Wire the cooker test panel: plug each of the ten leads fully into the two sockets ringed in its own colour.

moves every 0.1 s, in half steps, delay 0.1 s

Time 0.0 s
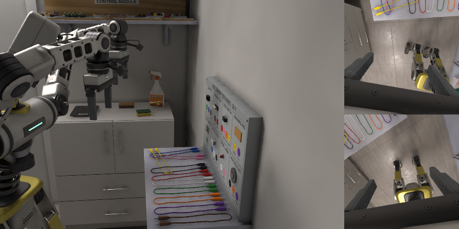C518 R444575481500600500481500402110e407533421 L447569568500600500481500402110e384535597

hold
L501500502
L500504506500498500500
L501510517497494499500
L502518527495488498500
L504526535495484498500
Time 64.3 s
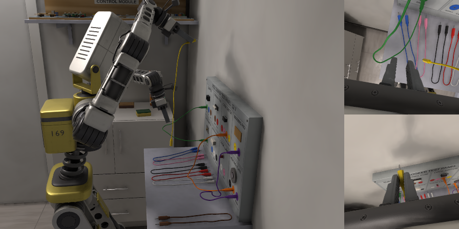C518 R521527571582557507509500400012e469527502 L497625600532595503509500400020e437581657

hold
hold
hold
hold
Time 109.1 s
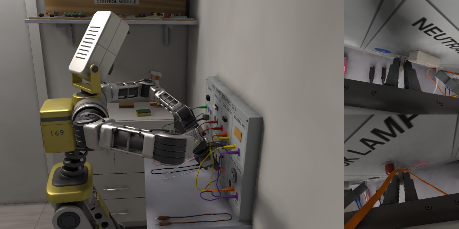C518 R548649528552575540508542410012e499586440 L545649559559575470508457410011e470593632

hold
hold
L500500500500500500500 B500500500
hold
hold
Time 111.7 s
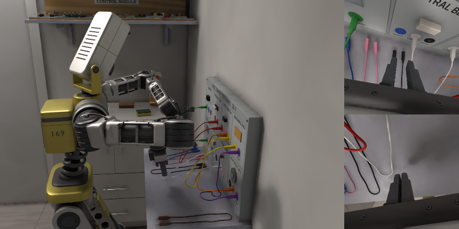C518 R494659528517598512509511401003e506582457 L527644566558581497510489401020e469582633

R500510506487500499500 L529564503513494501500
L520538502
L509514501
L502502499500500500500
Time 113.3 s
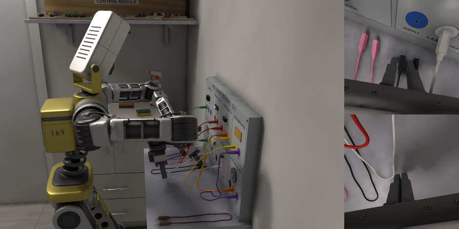C518 R494662530519598502509500400003e508582467 L536666568555582514523500403020e477594621

hold
hold
L500500500500500500480
hold
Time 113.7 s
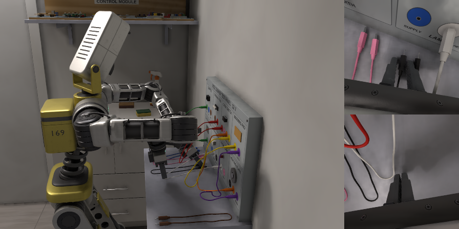C518 R494662530519598502509500400003e508583467 L536667568555582514524500403020e477594621

hold
hold
L498498501
R499500509 L492482507500502500500
R499500524 L484466519500504500500
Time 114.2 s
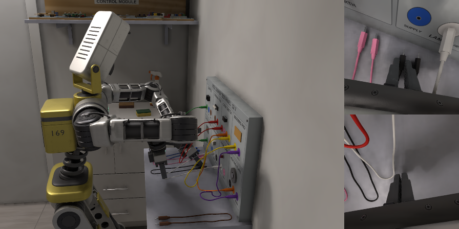C518 R494662531519598502509500400003e508583467 L535666568555582514524500403011e477594621

R499500550499500498500 L476468542500508500500
R500500574500500496500 L473478565500512500500e455476570
R504500589500500496500 L472480580500514500500e442474576
R513498590501498493500 L471482581500514500500e433476575
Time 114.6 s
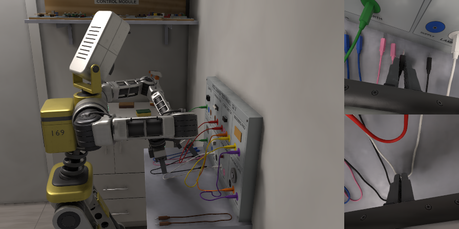C518 R494662543521598502509500400003e509584477 L530660579556582510517500401011e471590632

R544494571503496486500 L477486561500512500500
R575490547504492477500 L487492538500508500500
R597488525506490472500 L495494515
R604488511506490472500
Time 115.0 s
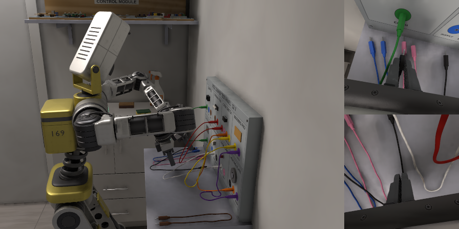C518 R506661557533594505513500401003e508584490 L526657590557582505509500400011e459586644

R607486508506490472500
R603486508504490472517 L502502499
R583488507504492477500
R562490505503494481500e499490498
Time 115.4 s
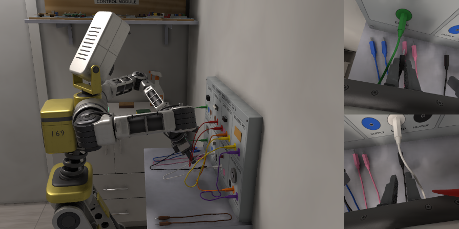C518 R528658559551586511520500402020e509582488 L526657591557582505509500400011e458586645

R536494503e499490498
Re500498500
R501500502502500499500
hold
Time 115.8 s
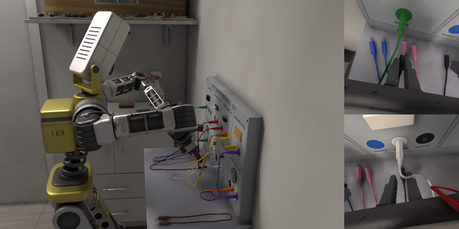C518 R534657559556582513522500403020e509581487 L526657590557582505509500400011e458586644

hold
R509522501500504500500
R518542501500506500500
R516548502500504500500
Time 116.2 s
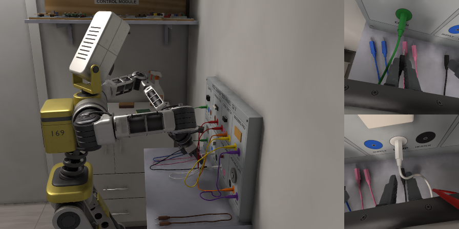C518 R536660559556582512520500402020e509582488 L526657590557582505509500400011e458586644

R512538502
R504522500
R502508499500500500480
R500502500
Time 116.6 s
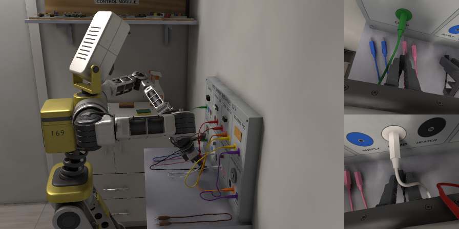C518 R538667560556582511519500402020e509588490 L526657590557582505509500400011e459586644

R498502501500500500500
hold
R496500500 L498500501
R473486498500500504500 L492498501499500503500
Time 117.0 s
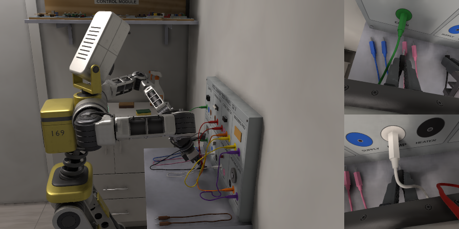C518 R538667559557582511519500402012e509588490 L526657590557582505509500400011e459586644

R448470493499502507500 L480496499499500507500
R419466492498504516500 L450490494500500515500
R399470492495506526500 L419486492500500526500
R390472491495508530500 L404482492498500531500e477470514
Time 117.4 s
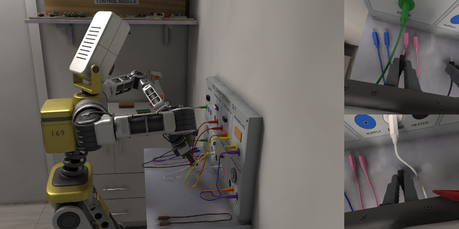C518 R524661558549587509517501402012e509584489 L518656590550586505509500400011e457585646

R387470492494508533500 L399482492497500534500e479470511
R389466494495508535500 L399476492497500534500e477476512
R396454495498508531500 L407464490496500532500e475476512
R422430495501506523500 L430442494494500522500e469472513
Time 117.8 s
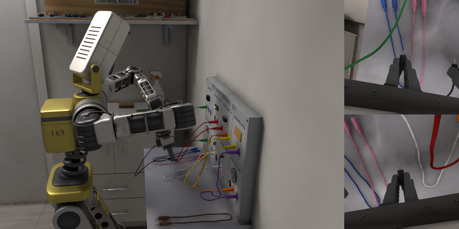C518 R500654556528596504511501401012e508580489 L496651588528596502509500400011e452579649

R454410493504502516500 L458422493491500515500e465466514
R481402480508500510500 L481414486490500506500
R497412460511500506500 L498420473490500502500
R506446430509500505500 L504452453489500500500
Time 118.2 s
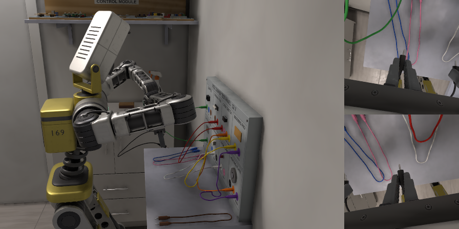C518 R492634553518598508510507401012e507573484 L488634585520598496509494401011e445572651

R511482405507500506500 L508486434491500499500
R511504394507500508500 L509506427493500499500
R510514392505500507500 L508512425493500499500e554492458
R510516392505498507500 L506514426491500499500e552492453
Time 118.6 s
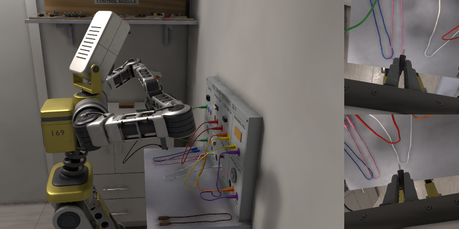C518 R494631532514598515509513401012e505573458 L490631571520597490509488401011e453569646

R510514392505498507500 L505514429491500499500
R512514391505500507500 L507514428493500499500
R515514394506500504500 L512514428493500499500
R534514404510502498500 L530514436491498493500
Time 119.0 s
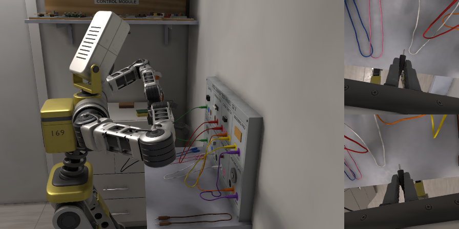C518 R496634509509598519510518402012e490581430 L492634555521597485509482402011e464568635

R557514418514506488500 L556512447487496484500
R587510449517510473500 L587510469485492474500e517514482
R608504479520514464500 L608506488484490467500
R618502499522516459500 L618502503483488464500
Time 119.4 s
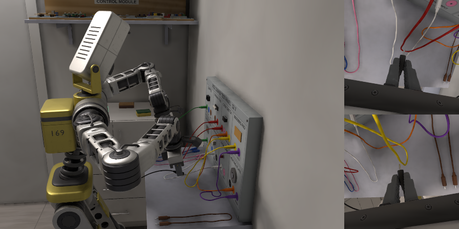C518 R511636494523593530508529405012e469587413 L506637545535591477510472405011e471571627

R618504508522514459500 L617502512485488463500
R608518510520512464500e516506508 L607518514487490469500e504538505
R591536510515510472500 L591538512490492476500
R565550510508506484500 L565552510495496487500
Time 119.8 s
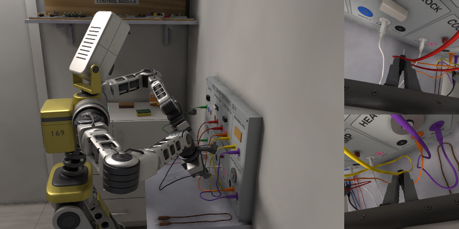C518 R535640495550578539508540409012e469589413 L530640547557577471509460409011e472578628

R538554508 L537556506
R517534504 L517536504
R505512502
hold
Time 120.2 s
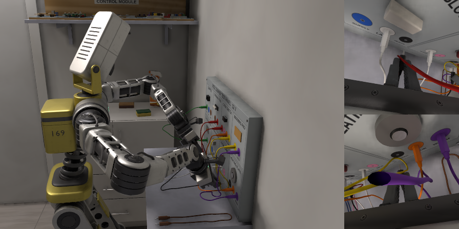C518 R542649496554574540508542410012e474592415 L537649548560575471508458410011e474587626

hold
hold
hold
hold
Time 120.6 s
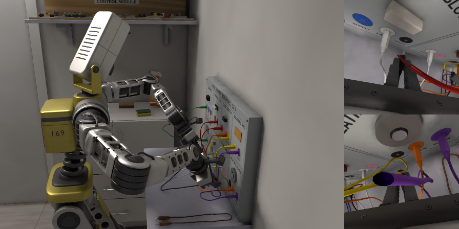C518 R542649496554574540508542410012e474592416 L537649548560575471508458410011e474587627

hold
hold
R517500499 L519500503499500498500
R534500499 L535500507e505496491
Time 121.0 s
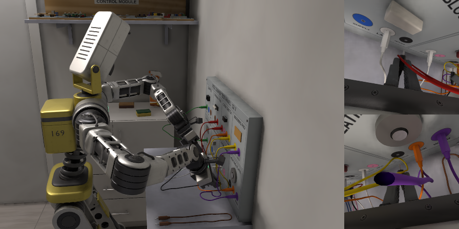C518 R542649496554574540508542410012e474592416 L538648548560574471508458410011e474587627

R535500501 L535502505
R522500502 L522500502
R509500501 L512500502
hold
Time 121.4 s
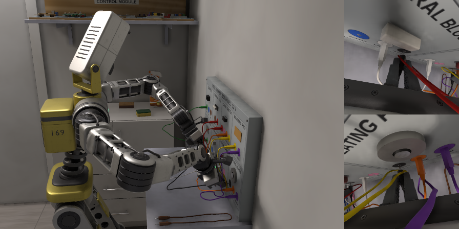C518 R548648497554574540508542410012e477591418 L543649549560574470508458410011e475587625

hold
R513500499 L514500503
R522500500 L521500504
R528498499 L526500505
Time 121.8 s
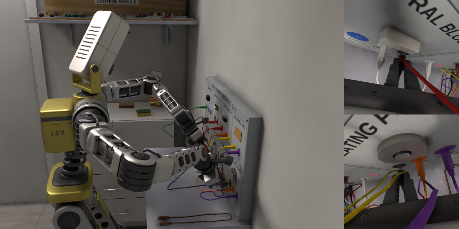C518 R549648497553575540509542410012e478591418 L544649549560574470508458410011e475587624

R530498500 L533500506
R537498500 L537500506
R541500500 L537498506
R537498500 L540498507
